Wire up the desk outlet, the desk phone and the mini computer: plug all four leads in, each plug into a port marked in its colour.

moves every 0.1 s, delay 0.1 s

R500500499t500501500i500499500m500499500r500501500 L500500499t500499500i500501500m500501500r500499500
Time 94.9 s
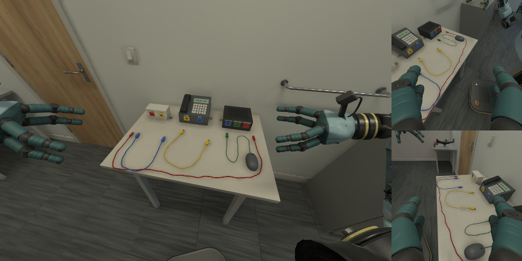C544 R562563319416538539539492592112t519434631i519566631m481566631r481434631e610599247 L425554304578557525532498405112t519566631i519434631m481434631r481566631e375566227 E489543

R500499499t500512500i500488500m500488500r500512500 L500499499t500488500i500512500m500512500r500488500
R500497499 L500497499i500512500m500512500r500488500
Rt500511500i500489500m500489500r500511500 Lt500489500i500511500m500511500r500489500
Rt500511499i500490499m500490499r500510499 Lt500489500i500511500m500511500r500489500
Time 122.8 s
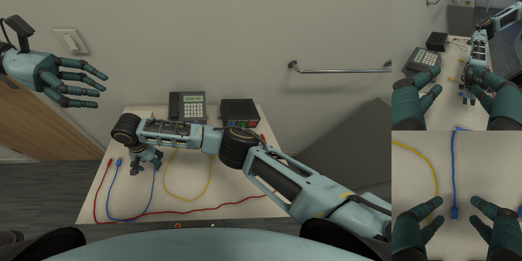C554 R454627301501600495400501497043t519470631i519530631m481530631r481470631e530577292 L439550317581557512516498401051t519533631i519466631m481466631r481534631e377562250 E498553

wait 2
R501500500
hold
R502501500
hold
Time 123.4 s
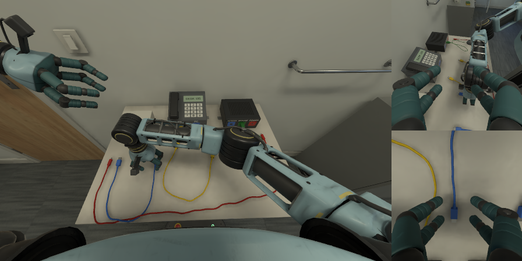C554 R454627301500600495400500497043t519470631i519530631m481530631r481470631e530577292 L439550317581557512516498401051t519533631i519466631m481466631r481534631e377562250 E498553

hold
R501499499
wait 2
R503507503499502500500t500505500i500495500m500495500r500505500
R505515506499503500500
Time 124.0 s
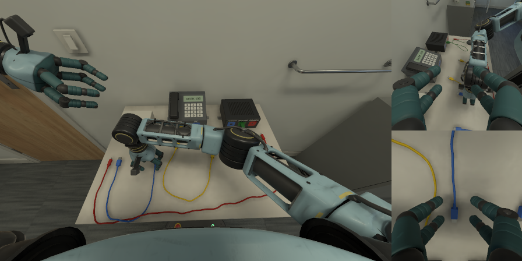C554 R454628301500600495400500497043t519470631i519530631m481530631r481470631e530577292 L439550317581557512516498401051t519533631i519466631m481466631r481534631e377562250 E498553

R506524506498503500500t500505500i500495500r500505500
R504528504499503500500t500505500i500495500m500495500r500505500
R503524501499502500500t500505500i500495500m500495500r500505500
R501517500t500505500i500495500m500495500r500505500
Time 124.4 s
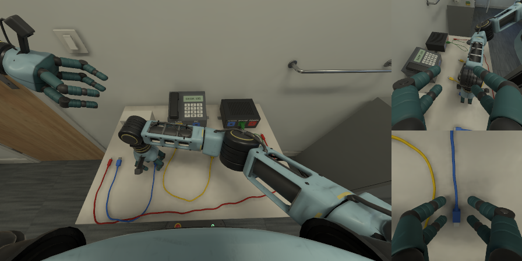C554 R456634303500600493400500500032t519476631i519524631m481525631r481475631e531579292 L439550317581557512516498401051t519533631i519466631m481466631r481534631e377562250 E498553

Rt500505500i500495500m500495500r500505500
R501504499t500505500i500495500m500495500r500505500
Rt500505500i500495500m500495500r500505500
R501501499t500505500i500495500m500495500r500505500
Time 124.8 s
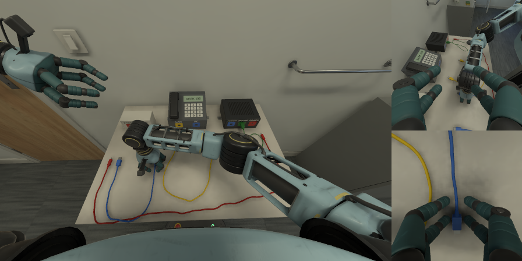C554 R456638303500600493400500501020t519483631i519519631m481519631r481481631e531581291 L439550317581557512516498401051t519533631i519466631m481466631r481534631e377562250 E498553

Rt500505500i500495500m500495500r500505500
Rt500505500i500495500m500495500r500505500
Rt500505500i500495500m500501500r500499500
Rt500505500i500495500m500501500r500499500
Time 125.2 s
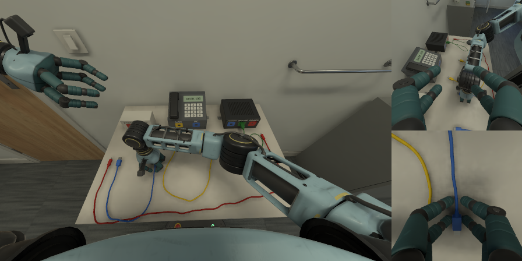C554 R456638303500600493400500501008t519489631i519513631m481515631r481485631e530581291 L439550317581557512516498401051t519533631i519466631m481466631r481534631e377562250 E498553

Rt500505500i500495500
Rt500504500i500495500
Rt500505500i500495500
Rt500506500i500494500
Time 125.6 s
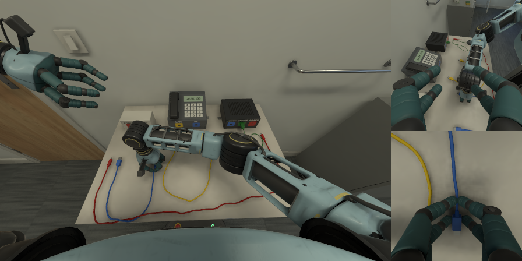C554 R456639303500600493400500501000t519494632i519508632m481516631r481484631e530581291 L439550317581557512516498401051t519533631i519466631m481466631r481534631e377562250 E498553

Rt500506499i500493499
Rt500510495i500485493m500488496r500512496
Rt500526483i500462472m500464479r500536479
Rt500537468i500450447m500451456r500549456
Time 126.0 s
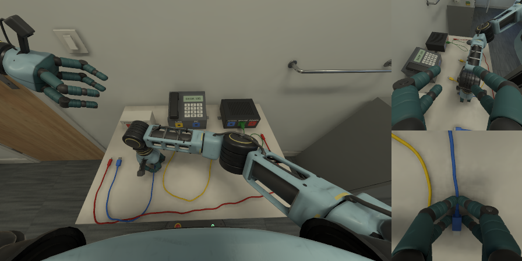C554 R456639303500600493400500501000t519495633i519508633m481515631r481485631e530581291 L439550317581557512516498401051t519533631i519466631m481466631r481534631e377562250 E498553

Rt500539464i500449438m500449448r500550448
Rm500450448
Rt500536467
hold
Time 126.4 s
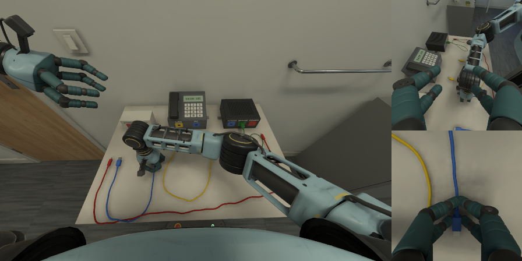C554 R456639303500600493400500501000t519499630i519507633m481513631r481487631e531581291 L439550317581557512516498401051t519533631i519466631m481466631r481534631e377562250 E498553

hold
Rt500512490i500467474
Rt500483501i500503496
Ri500511499
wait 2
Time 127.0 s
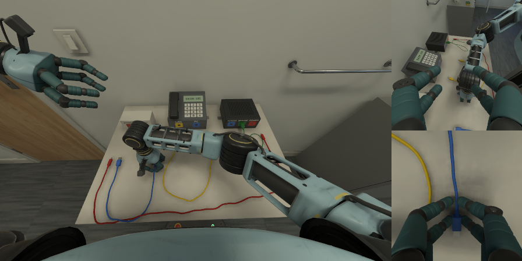C554 R456639303500600493400500501009t519485630i519511630m481513631r481487631e531581291 L439550317581557512516498401051t519533631i519466631m481466631r481534631e377562250 E498553

hold
hold
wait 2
R505487501
R509473502501500501500
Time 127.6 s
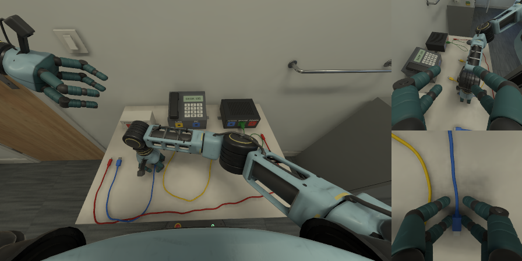C554 R456639303500600493400500501019t519482631i519517631m481513631r481487631e531581291 L439550317581557512516498401051t519533631i519466631m481466631r481534631e377562250 E498553

R521457505505500505500
R534450507510500511500
R551457511519500517500
R565470513525500522500
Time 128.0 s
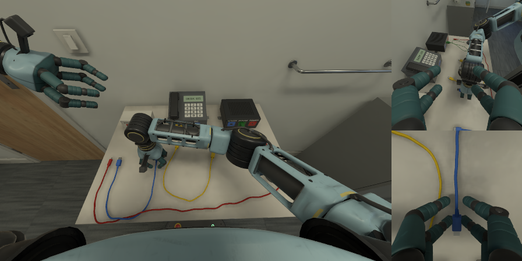C554 R461628305496600497400496500019t519482631i519517631m481513631r481487631e539580295 L439550317581557512516498401051t519533631i519466631m481466631r481534631e378562250 E498553

R575485513529500521500
R578493513529500518500e609503486
R578497513524500510500
R577500514518500502500
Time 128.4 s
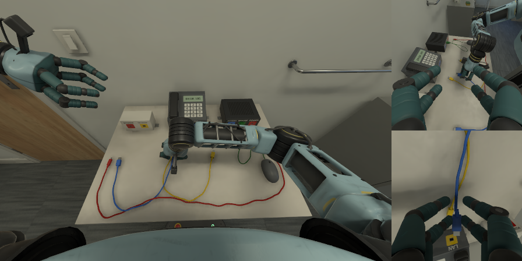C554 R481620311473593526404473496019t519482631i519517631m481513631r481487631e571582297 L439550317581557512516498401051t519533631i519466631m481466631r481534631e377562250 E498553

R576501516511501495500
R576502518506501491500
R576502521497501486500
R576502523487500483500
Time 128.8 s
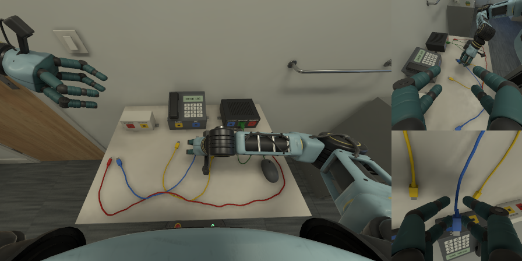C554 R505620317473587541404474492019t519482631i519517631m481513631r481487631e596578289 L438550317581557512516498401051t519533631i519466631m481466631r481534631e377562250 E498553

R574502525476500481500
R570503528468499482500
R565509534464499485500
R558515539466499489500
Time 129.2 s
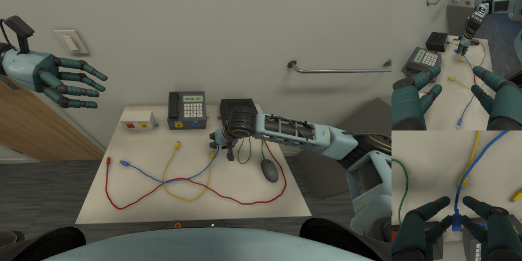C554 R529622324490597524401491495019t519482631i519517631m481513631r481487631e606571284 L438550317581557512516498401051t519533631i519466631m481466631r481534631e377562250 E498553

R547520539475499494500
R535521533485499497500
R521516521
R510509510498500499500
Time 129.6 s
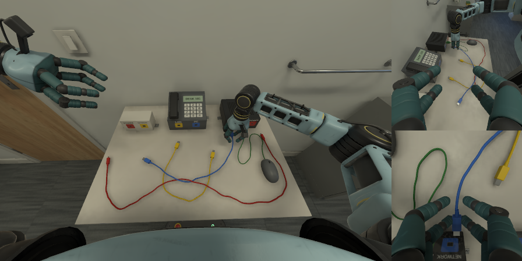C554 R545627336500600492400499495019t519482631i519517631m481513631r481487631e602570288 L438550317581557512516498401051t519533631i519466631m481466631r481534631e377562249 E498553

R504503503
hold
hold
hold
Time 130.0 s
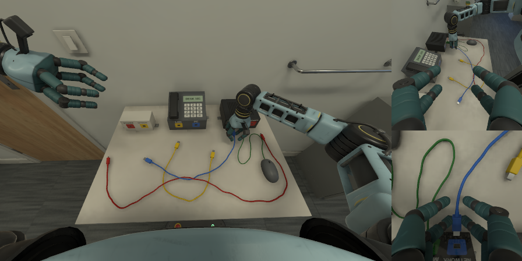C554 R548630339501600490400500495019t519482631i519517631m481513631r481487631e601570289 L438550317581557512516498401051t519533631i519466631m481466631r481534631e377562249 E498553

R500500508
R500500516499500500500
R500500520
R500500518
R500500514
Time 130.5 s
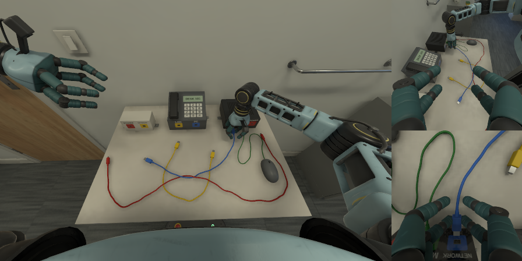C554 R548630343501599489400500495019t519482631i519517631m481513631r481487631e598570291 L438550317581557512516498401051t519533631i519466631m481466631r481534631e377562249 E498553

R500499511
R500499509
R501499508e493496506
R501500506
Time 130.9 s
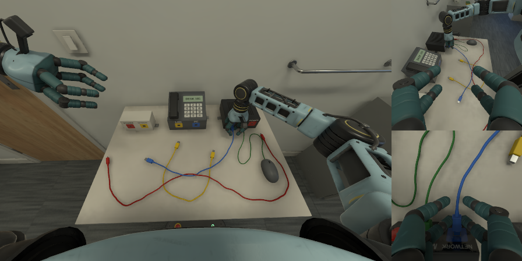C554 R548630347501599489400500494019t519482631i519517631m481513631r481487631e595570293 L438550317581557512516498401051t519533631i519466631m481466631r481534631e377562249 E498553

R501500505
hold
hold
hold
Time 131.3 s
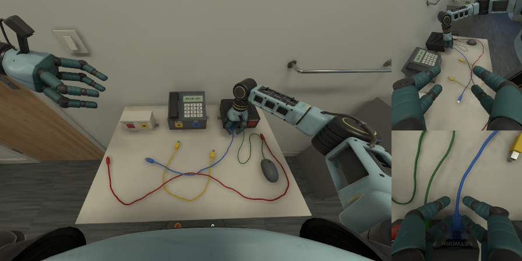C554 R547630349501599489400500494019t519482631i519517631m481513631r481487631e594569294 L438550317581557512516498401051t519533631i519466631m481466631r481534631e377562250 E498553

R501500504
R501499507
R501499510
R501499511
R501500509
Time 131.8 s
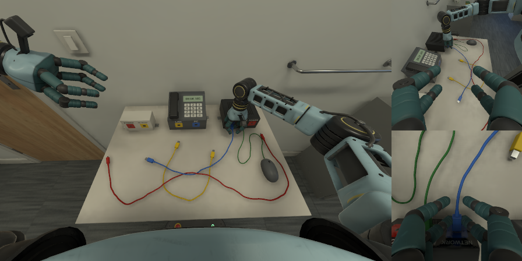C554 R547630350501599489400500494019t519482631i519517631m481513631r481487631e593569295 L438550317581557512516498401051t519533631i519466631m481466631r481534631e377562251 E498553

R501500507501500500500
hold
hold
hold
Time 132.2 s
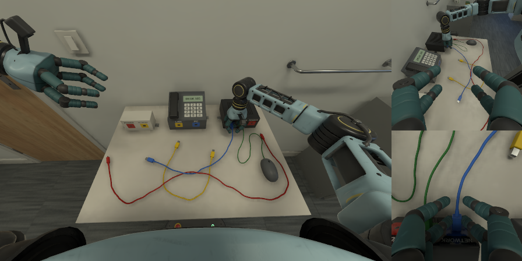C553 R547630351501599488400500494019t519482631i519517631m481513631r481487631e592569297 L438550318581557512516498401051t519533631i519466631m481466631r481534631e377562251 E498553

R501500503
R502500499
R502500497
R501500497
R501500497
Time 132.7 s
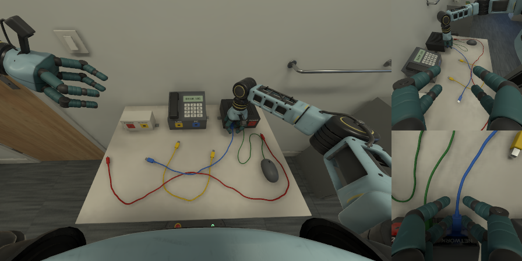C554 R548630350501599489400500494019t519482631i519517631m481513631r481487631e593569295 L438550317581557512516498401051t519533631i519466631m481466631r481534631e377562250 E498553

hold
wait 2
R501500499m500467480r500532480
R501498499m500501500r500501500
R501487495501500500500t500498500i500502500m500502500r500498500
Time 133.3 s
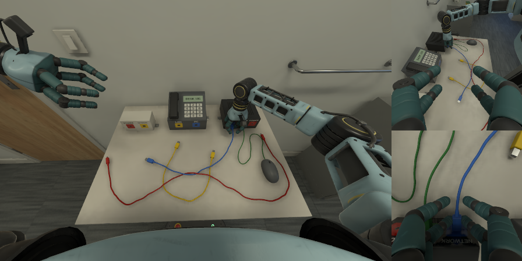C554 R547630349501599489400500494019t519482631i519517631m481513631r481487631e594569294 L439550317581557512516498401051t519533631i519466631m481466631r481534631e377562249 E498553

R502475490503500500500t500495500i500505500m500504500r500496500
R508463480510500500500t500489500i500511500m500512499r500487499
R515460472517501499500t500490500i500511500m500515500r500485500
R523464467522501499500m500511500
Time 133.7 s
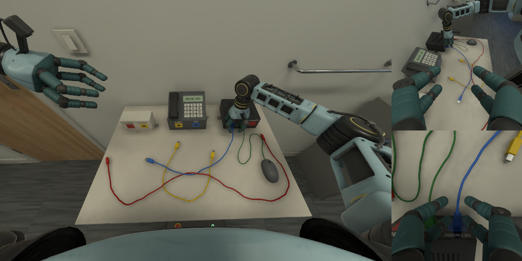C554 R548624347501600493400501494029t519477631i519522631m481519631r481482631e597567292 L438550317581557512516497401051t519533631i519466631m481466631r481534631e377562249 E498553

R529472464524501499500
R534477462524501499500m500502500
R537480461523501499500
R536482462518500499500
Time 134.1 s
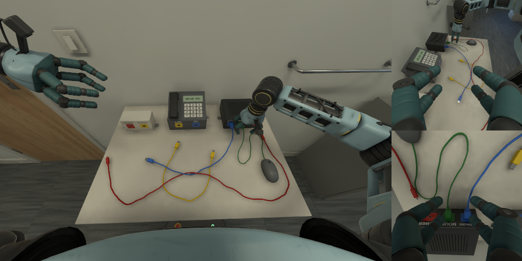C554 R556614337502598519400503496043t519470631i519530631m481529631r481470631e614563278 L438550317581557512516498401051t519533631i519466631m481466631r481534631e377562249 E498553

R532483467511500500500
R522488477
R512494488501500500500
hold
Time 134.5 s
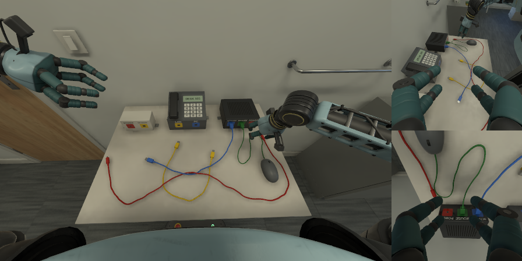C554 R567608327503594534400504497044t519470631i519530631m481530631r481470631e625557260 L438550317581557512516498401051t519533631i519466631m481466631r481534631e377562250 E498553

hold
hold
hold
hold
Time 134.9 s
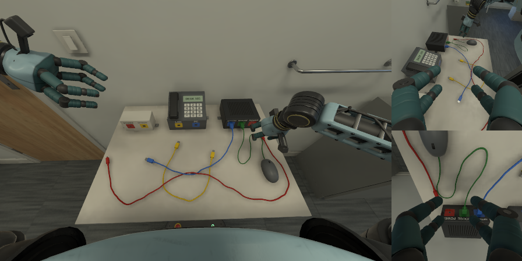C554 R568608326503594534400504497044t519470631i519530631m481530631r481470631e625556258 L438550317581557512516497401051t519533631i519466631m481466631r481534631e377562250 E498553

hold
R500499499
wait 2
L501499499
L505497499499500497500
L512494501498499493500e501502502
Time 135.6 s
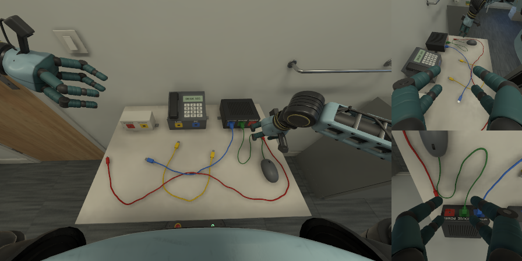C554 R568608326503594534400504497044t519470631i519530631m481530631r481470631e625556258 L439550317581557512516498401051t519533631i519466631m481466631r481534631e377562250 E498553

L521490503496498486500e501502502
L531484505493497480500e502502505
L538477507489495473500e502505504
L543470510484494467500e503506507
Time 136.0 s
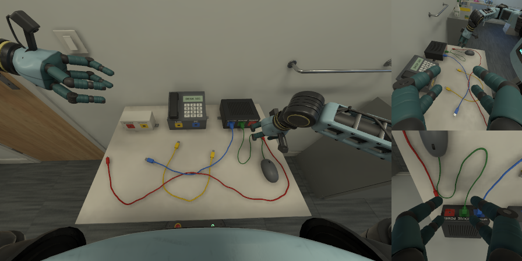C554 R568608326503594534400504497044t519470631i519530631m481530631r481470631e625556258 L446546319589545511517490402051t519533631i519466631m481466631r481534631e377562251 E498553

L544465515478492461500e504508508
L542461521471490456500e504508508
L537461529463487452500e505508509
L529467539455484450500e505509508
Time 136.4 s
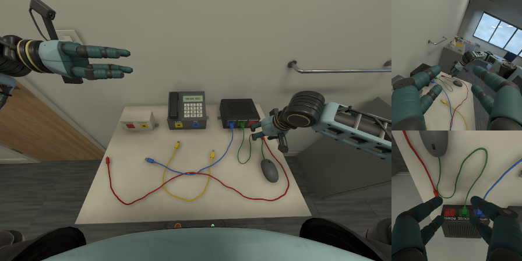C554 R568608326503594534400504497044t519470631i519530631m481530631r481470631e625556258 L460534324599507513515459410051t519533631i519466631m481466631r481534631e378564253 E498553

L520480550446482449500e506510509
L513501560437480450500e507511510
L507529567428479452500e507511510
L505560568421477456500
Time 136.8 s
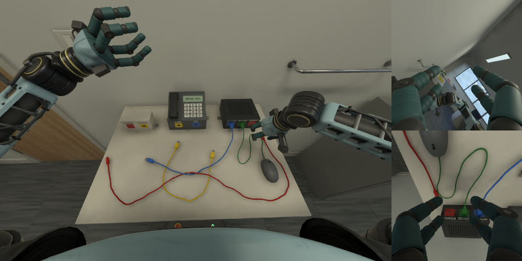C554 R568608326503594534400504497044t519470631i519530631m481530631r481470631e625556258 L466527341587469540492413451051t519533631i519466631m481466631r481534631e380567257 E498553

L505589562415476461500
L506612548412475466500e513513518
L509625529411473470500e516513522
L512628508412472475500e520512527
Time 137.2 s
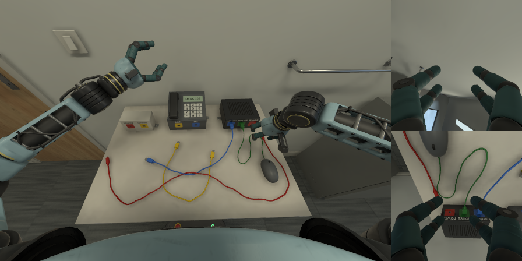C554 R568608326503594534400504497044t519470631i519530631m481530631r481470631e625556258 L467555362560493579453417528051t519533631i519466631m481466631r481534631e383571261 E498553

L516621487415471480500e524511531
L518607469420471485500e528509534
L519590454426471492500e531508535
L518571443433472499500e533505535
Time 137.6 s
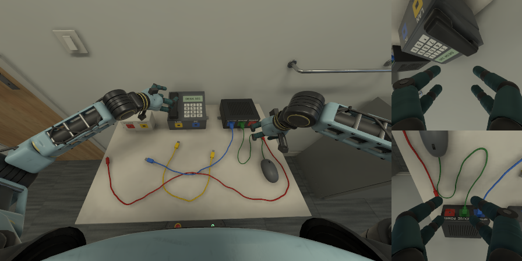C554 R568608326503594534400504497044t519470631i519530631m481530631r481470631e625556258 L471594359541555573423479560051t519533631i519466631m481466631r481534631e390575269 E498553

L515554437440474505500e534503533
L510537436448478511500
L505523438455481514500
L501513444463485516500
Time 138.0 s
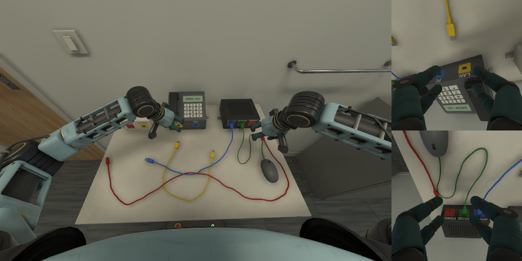C554 R568608326503594534400504497044t519470631i519530631m481530631r481470631e625556258 L476613339522592532408509539051t519533631i519466631m481466631r481534631e399577279 E498553

L498505452470489516500
L497500462477492515500
L496497472484495512500
L497497483490497508500
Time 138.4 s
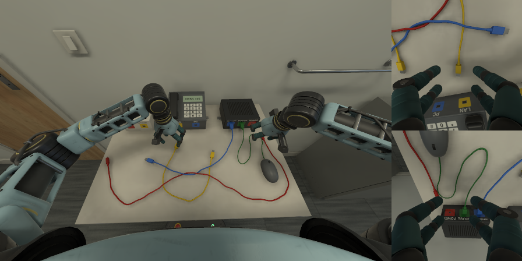C554 R568608326503594534400504497044t519470631i519530631m481530631r481470631e625556258 L475616323504600501403503524051t519533631i519466631m481466631r481534631e407577285 E498553

hold
hold
hold
hold
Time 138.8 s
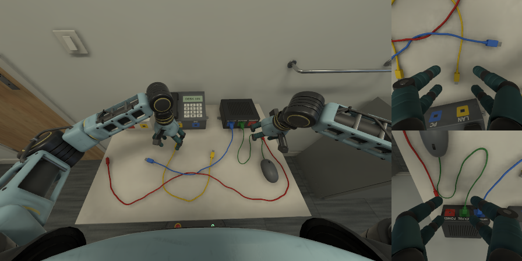C554 R568608326503594534400504497044t519470631i519530631m481530631r481470631e625556258 L475615320499600495403500522051t519533631i519466631m481466631r481534631e409576287 E498553

hold
hold
L499499499
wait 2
L499509504t500495500i500505500m500505500r500495500e499495502
L500521510499501500500e500494503
L500537513499503500500t500495500i500505500m500505500r500495500e504500503
L500547514499505500500t500495500i500506500m500506500r500494500
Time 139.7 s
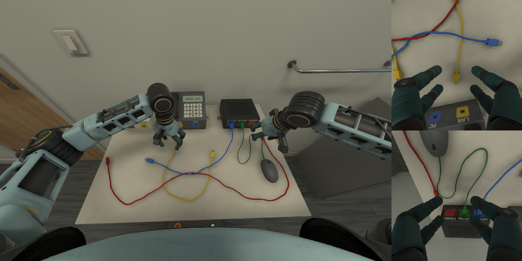C554 R568608326503594534400504497044t519470631i519530631m481530631r481470631e625556258 L475617321499600495403500522045t519530631i519469631m481469631r481531631e409575288 E498553

L500551509t500495500i500506500m500506500r500494500
L499547504500503500500t500495500i500506500m500506500r500494500
L499536500t500495500i500506500m500506500r500494500
L499522499t500495500i500506500m500506500r500494500
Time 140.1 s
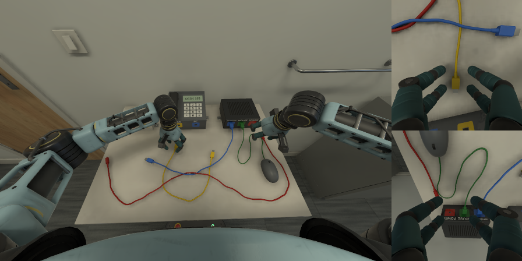C554 R568607326503594534400504497044t519470631i519530631m481530631r481470631e625556258 L475632325498600493404500527033t519524631i519475631m481475631r481525631e411578287 E498553

L499511499t500495500i500506500m500506500r500494500
Lt500495500i500506500m500506500r500494500
Lt500495500i500506500m500506500r500494500
L500500499t500495500i500506500m500506500r500494500
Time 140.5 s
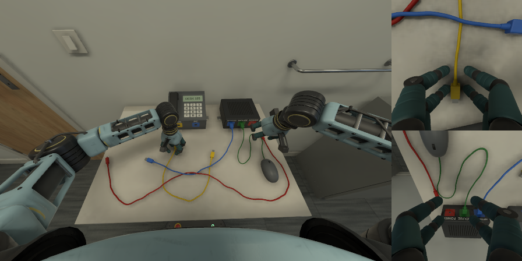C554 R568607326503594534400504497044t519470631i519530631m481530631r481470631e625556258 L475638325498600493404500527020t519518631i519482631m481482631r481518631e412580286 E498553

L500500499t500495500i500506500m500506500r500494500
L500501499t500495500i500506500m500501500r500499500
Lt500495500i500506500m500500499r500499499
Lt500495500i500506500
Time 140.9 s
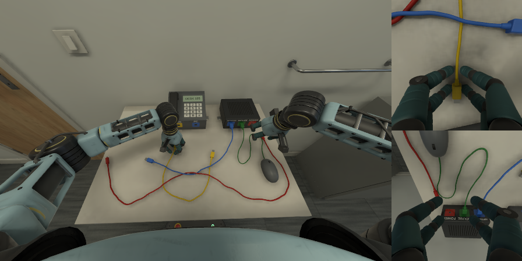C554 R568608326503594534400504497044t519470631i519530631m481530631r481470631e625556258 L475638325498600494404500527007t519512631i519489632m481485632r481515632e412581286 E498553

Lt500495500i500505500
Lt500498500i500502499m500503499r500497499
Lt500488493i500520489m500522490r500478490
Lt500473482i500539468m500542471r500458471
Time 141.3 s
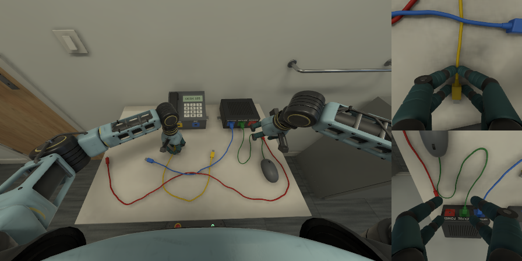C554 R568608326503594534400504497044t519470631i519530631m481530631r481470631e625556258 L475638325498600494404500527000t519508632i519493632m481484631r481515632e412581286 E498553

Lt500464468i500548444m500552448r500448447
Li500547443m500551447r500449446
hold
hold
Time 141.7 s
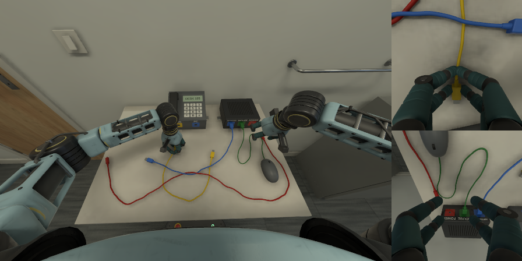C554 R568608326503594534400504497044t519470631i519530631m481530631r481470631e625556258 L475638325498600494404500527000t519505629i519495631m481487631r481512631e412581286 E498553

hold
hold
Lt500466471
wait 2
Lt500494496i500527479
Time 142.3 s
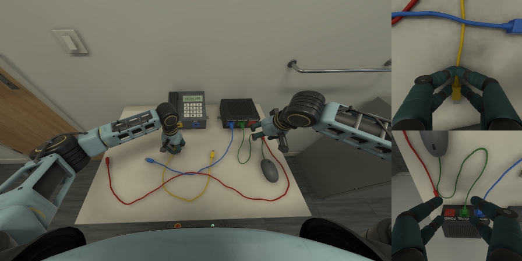C554 R568608326503594534400504497044t519470631i519530631m481530631r481470631e625556258 L475639325498600493404500527000t519504629i519495631m481487631r481512631e412581286 E498553

Lt500514503i500490500
Lt500513502i500486501
hold
hold
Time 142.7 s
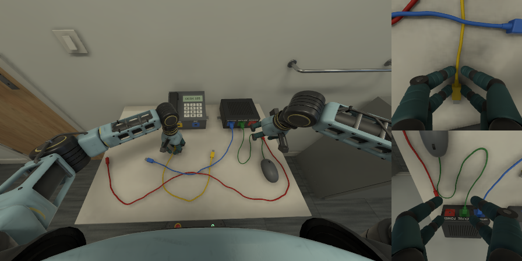C554 R568608326503594534400504497044t519470631i519530631m481530631r481470631e625556258 L475639325498600493404500527011t519516631i519488630m481487631r481512631e412581286 E498553

hold
Lt500501500
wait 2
L497487499
L494473500502499500500
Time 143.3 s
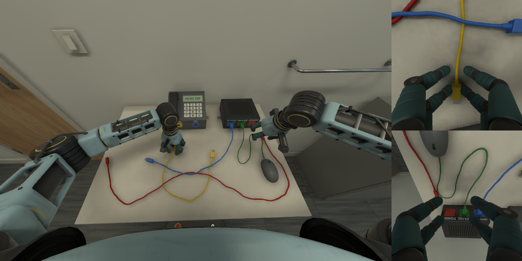C554 R568608326503594534400504497044t519470631i519530631m481530631r481470631e625556258 L475638325498600493404500527020t519518631i519482631m481487631r481512631e412581286 E498553

L485460499510496497500
L474455498519493494500
L457464497525490493500
L442476498523488495500
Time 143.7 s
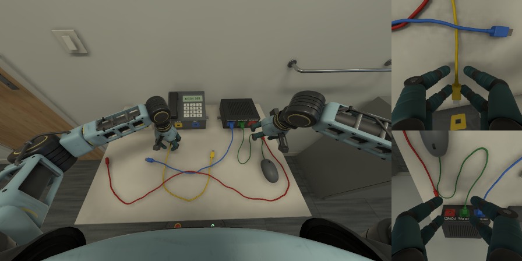C554 R568608326503594534400504497044t519470631i519530631m481530631r481470631e625556258 L470627325502600506403500523020t519518631i519482631m481487631r481512631e405577284 E498553

L432489500512486498500
L429496504499485501500
L433504511483486503500
R500500500 L440510517473488503500
